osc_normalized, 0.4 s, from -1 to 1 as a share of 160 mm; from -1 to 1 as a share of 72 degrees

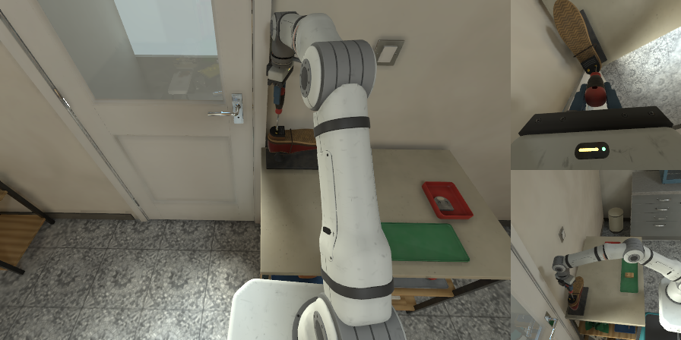R 725 133 343, 3 0 -100, -94 34 -3, 31. Base. Head 5 50. Camera -1 156 820, 64 5 -77, 8 -100 0

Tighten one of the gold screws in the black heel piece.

[0.005, -0.003, 0.042, 0.005, 0.006, -0.056, 0.60, 0.000, 0.000, 0.000, 0.000, 0.000]
